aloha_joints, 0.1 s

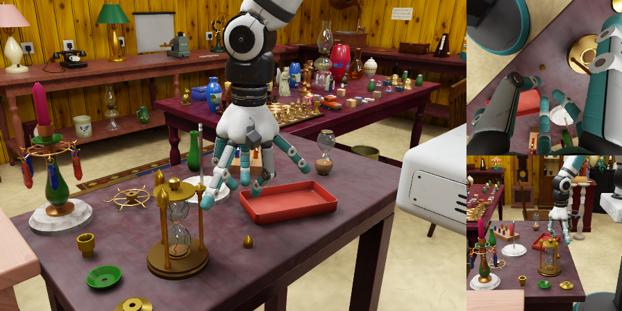R joints -29 22 124 1 33 30, 434 208 131, 0 1 -100, 100 -3 0, 30, tips 0 -23 147, 112 -37 130, 14 18 146, -13 19 146, -112 -37 129. Torso joints 718. Camera -24 628 433, 71 -60 -37, -65 -76 0
[-0.501, 0.385, 2.170, 0.012, 0.581, 0.525, 0.19, 0.000, -0.023, 0.147, 0.112, -0.037, 0.130, 0.014, 0.018, 0.146, -0.013, 0.019, 0.146, -0.112, -0.037, 0.129, 0.718]

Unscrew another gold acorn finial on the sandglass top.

[-0.509, 0.303, 2.127, 0.009, 0.718, 0.903, 0.19, 0.000, -0.023, 0.147, 0.113, -0.037, 0.129, 0.014, 0.018, 0.146, -0.013, 0.018, 0.146, -0.112, -0.037, 0.129, 0.718]
